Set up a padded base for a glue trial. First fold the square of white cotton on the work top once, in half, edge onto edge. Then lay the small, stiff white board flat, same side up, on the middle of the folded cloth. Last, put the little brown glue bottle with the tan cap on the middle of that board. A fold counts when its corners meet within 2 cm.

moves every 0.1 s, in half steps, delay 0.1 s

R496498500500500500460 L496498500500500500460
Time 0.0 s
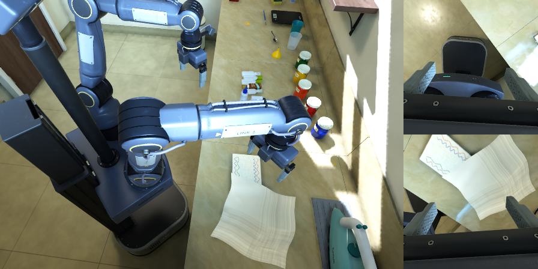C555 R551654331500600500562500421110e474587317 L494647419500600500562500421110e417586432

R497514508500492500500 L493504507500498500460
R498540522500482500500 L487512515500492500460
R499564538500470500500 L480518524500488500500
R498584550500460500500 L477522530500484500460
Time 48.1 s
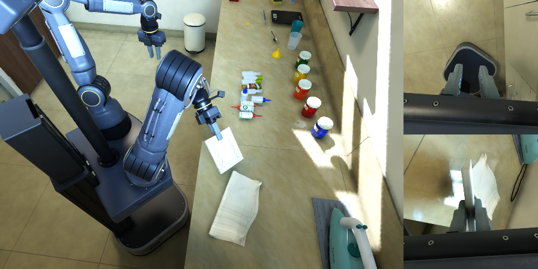C555 R522686372541567438536426444011e489590356 L450669478501600500593499462026e384586443

R530498405500554498500
R530498407500554498500 L498498498
R530500407498554500500
R530500409498552500500
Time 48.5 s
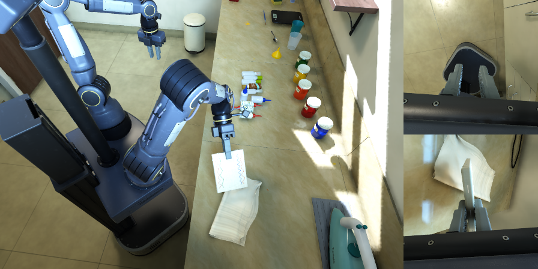C555 R529686351512567427510426433011e493591348 L450669478501600500593499462026e384586443

R530498409500552500500
R529500413500552498500e530514475
R529512415500548498500
R526526427500538500500
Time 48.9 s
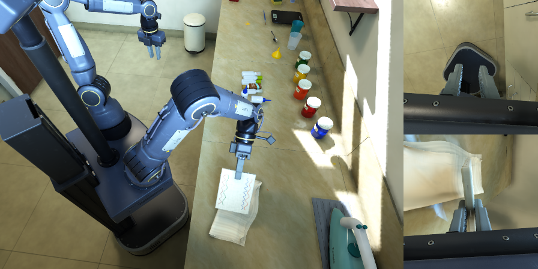C555 R536687332482567428483426435011e498593343 L450669478501600500593499462026e384586443

R516532454500522500500
R508534479
R501520494
R498506498
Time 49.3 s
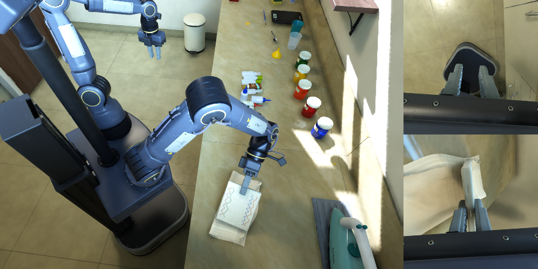C555 R540694323472567432474426438011e506598343 L450669478500600500593499462026e384586443

hold
R498498500500500500500
hold
R498500500500500500540
R498500500500500500540
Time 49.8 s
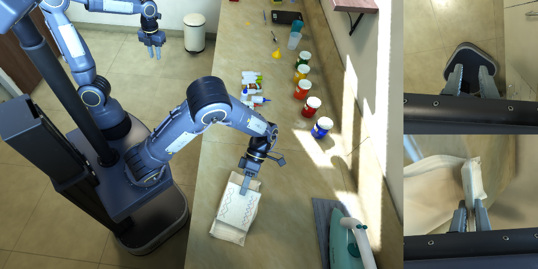C555 R540694323472567431474426438011e506598343 L450669478500600500593499462026e384586443

R498498500500500500540
R498498498500500500540
R498500498500500500540
hold
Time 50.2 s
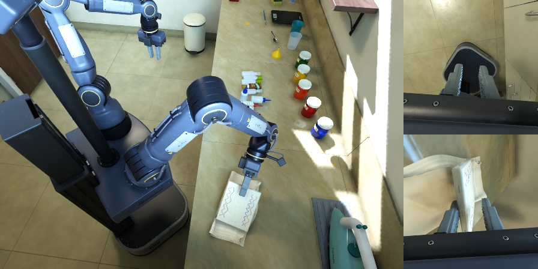C555 R540694323472567431475425438041e506598343 L450669478500600500593499462026e384586443

hold
hold
R500500500
R501512506
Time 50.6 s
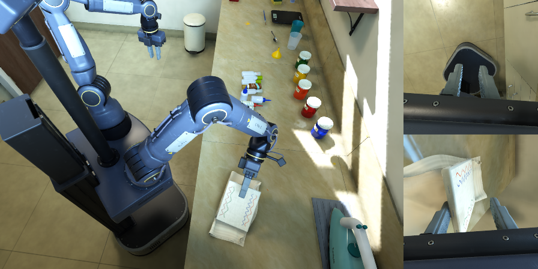C555 R540694323472567431475425438060e506598343 L450669478500600500593499462026e384586443

R503528510
R503538512
R505540512502500498500
R505540514504500498500
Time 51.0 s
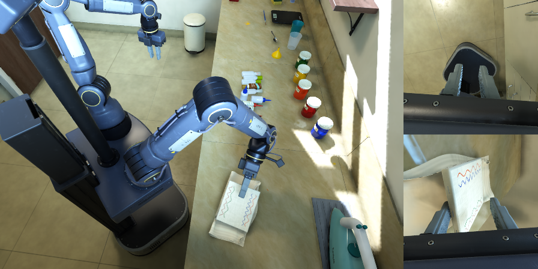C555 R541701325472567431474425438060e510601346 L450669478500600500593499462026e384586443

R505536516508500497500
R506526520519500492500
R508516523531500487500
R508508525535500485500
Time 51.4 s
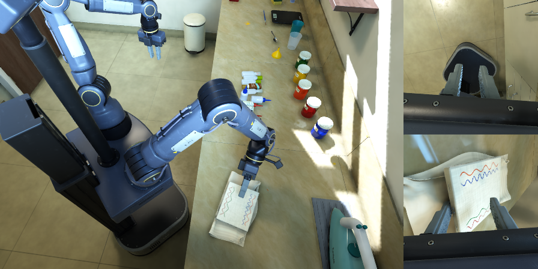C555 R542708329474575438471433431060e513604347 L450669478500600500593499462026e384586443

R508500525533500485500
R508484517519500490500
R503468508
R500456504
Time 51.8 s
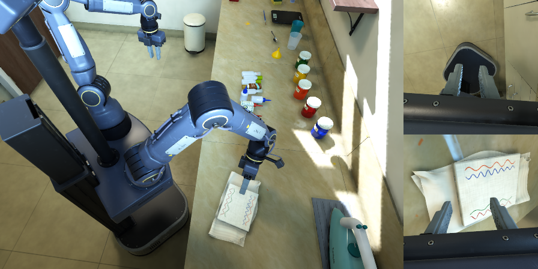C555 R544707334481587454466450420060e507599340 L450669478500600500593499462026e384586443

R498450502
R498454502
R500464502
R500480502
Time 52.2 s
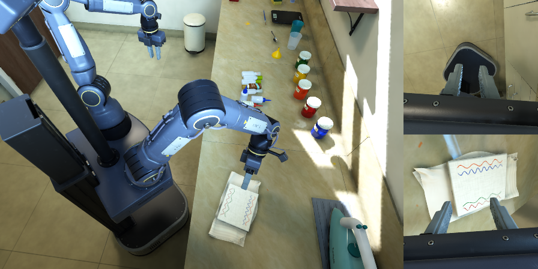C555 R544697334481587454466450420060e502595337 L450669478500600500593499462026e384586443

R498492500
hold
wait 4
R496500500
hold
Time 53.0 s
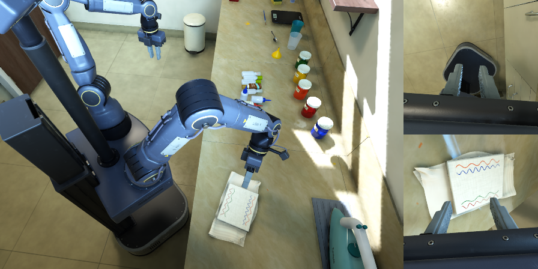C555 R545695335481586453466450420060e501594337 L450669478500600500593499462026e384586443

hold
hold
R499500530504496496471
R498502568507492491500
R497502603509488487500
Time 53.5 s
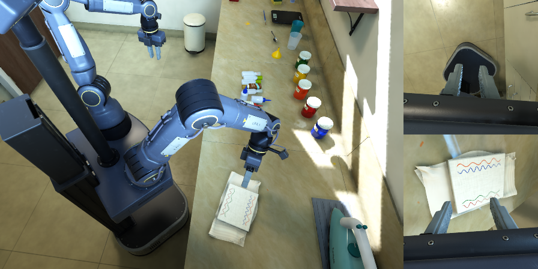C555 R544696337483587454467451419060e500594337 L450669478500600500593499462026e384586443

R497504623509486483500
R496504637510486481500
R496504639513486483500
R497504647514484481500
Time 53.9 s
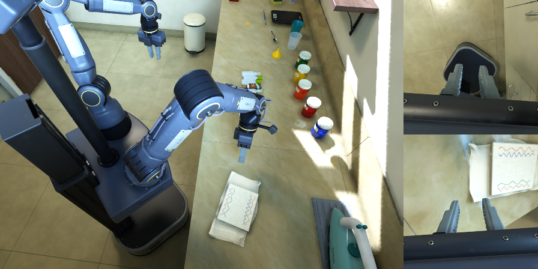C555 R544697363497591459470460413031e500594345 L450669478500600500593499462026e384586443

R497504645512484481500
R495502645512484481500
R495502643512484481500e502522568
R497502645512484481500e498526572
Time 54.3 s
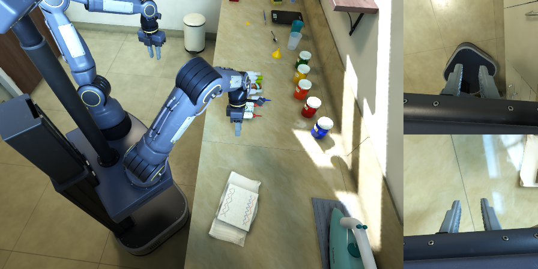C555 R543697395515594468476472407031e500597360 L450669478500600500593499462026e384586443

R496504643512484481500
R496502641512484481500
R496502643512484481500
R498502643512482481500
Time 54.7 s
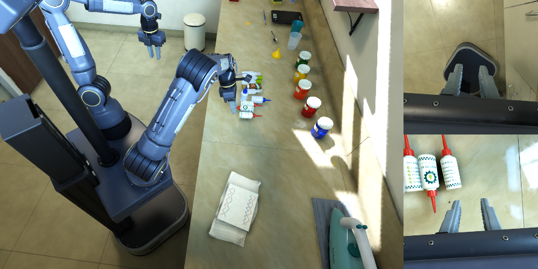C555 R542698428531593479484484403031e498603377 L450669478500600500593499462026e383586443

R499502645514482481500
R501502644514484481500
R506506636512486481500
R526522610509488485500
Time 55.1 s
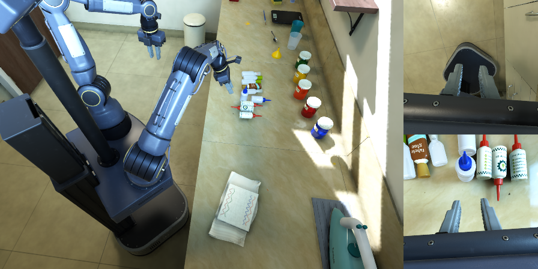C555 R541699460546589493495494400031e493615396 L449669478501600500593499462026e383586443

R547538578507490489500
R555540537505494493500
R549532508
R530516495
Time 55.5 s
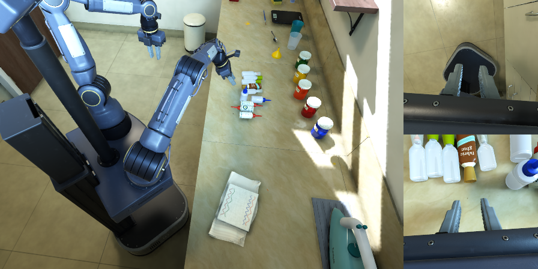C555 R548706479553585501502500400031e493632408 L450669478501600500593499462026e383586443

hold
R502500496
hold
hold
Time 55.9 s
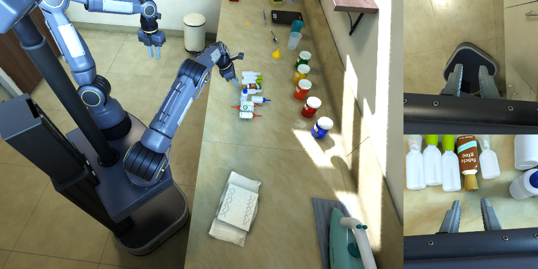C555 R552709479553585501502500400031e495635408 L449669478501600500593499462026e383586443

hold
R502496496
hold
hold
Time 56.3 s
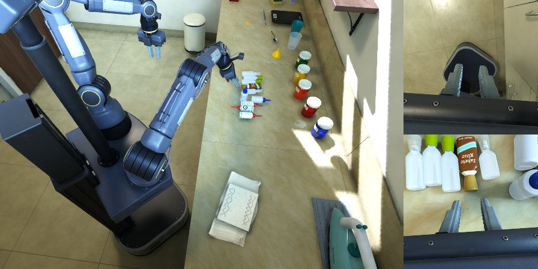C555 R552708479553585501502500400031e495634408 L449669478501600500593499462026e383586443

hold
R508508495
R518518494
R526522496
R526518496
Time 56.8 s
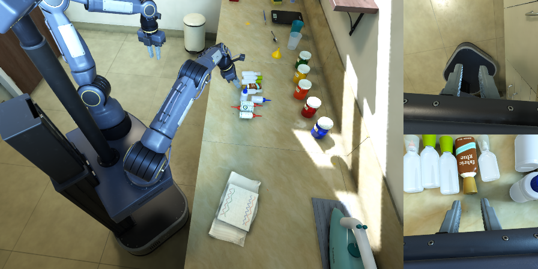C555 R554711478553585501502500400031e496636408 L449669478501600500593499462026e383586443

R524512496500498500500
R522506498
R516502497
hold
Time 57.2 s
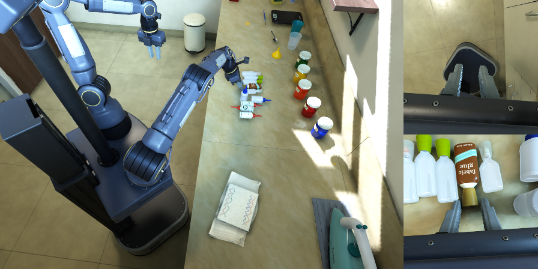C555 R560714478553585501503500400031e499641409 L449669478501600500593499462026e383586443

hold
R498496498
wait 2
R498498498
R498498500
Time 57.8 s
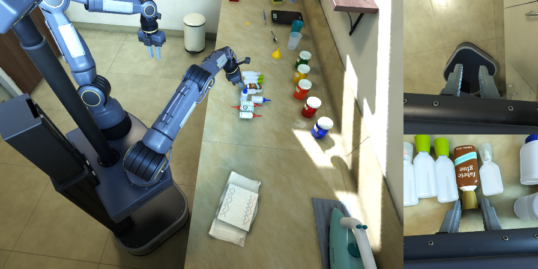C555 R560714478553585501503500400031e499641408 L449669478501600500593499462026e383586443

hold
hold
hold
R500498496500500500469
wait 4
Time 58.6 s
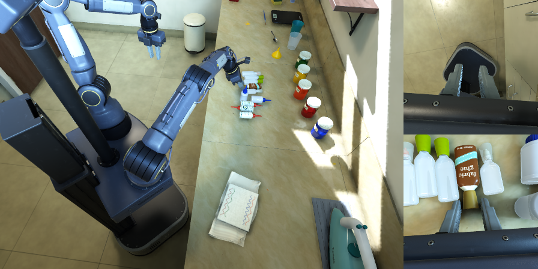C555 R560714478553585501503500400031e499641409 L449669478501600500593499462026e383586443

hold
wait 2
R492498499
R478498498
R464498497
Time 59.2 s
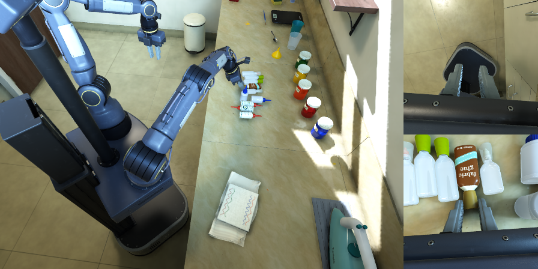C555 R560714478553585501503500400023e498641409 L450669478501600500593499462026e383586443

R453498496
R449498496e484474497
R449498494e484476497
R451498496e482480500
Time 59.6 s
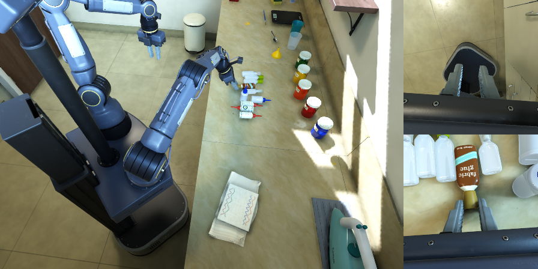C555 R550714478553585501503500400023e495635408 L449669478501600500593499462026e383586443

R460498498
R472498498
R488498497
hold
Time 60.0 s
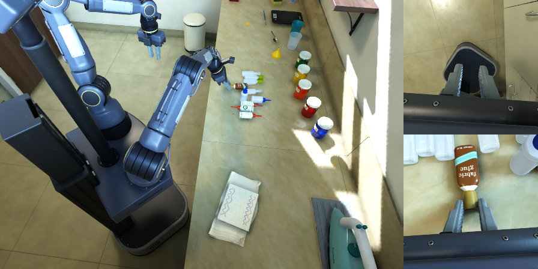C555 R541714478553585501503500400023e491631408 L449669478501600500593499462026e383586443

hold
R500498498500500500533
hold
hold
hold
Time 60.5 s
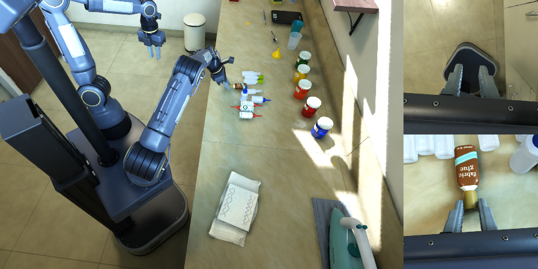C555 R541714478553585501503500400024e491631408 L449669478501600500593499462026e383586443

hold
hold
R502498496
R516498497
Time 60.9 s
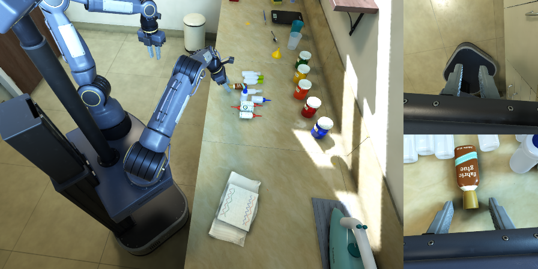C555 R541714478553585501503500400056e491631408 L449669478501600500593499462026e383586443

R534498499
R548500498
R552500497
R548498498
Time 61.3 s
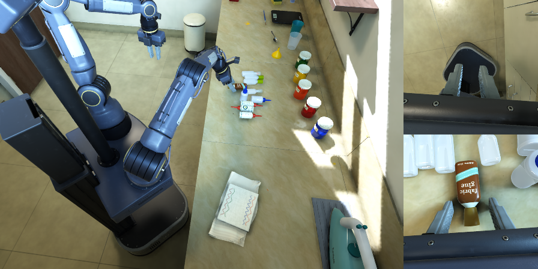C555 R549714478553585501503500400056e494634408 L450669478501600500593499462026e383586443

R542498498
R526498498
hold
hold
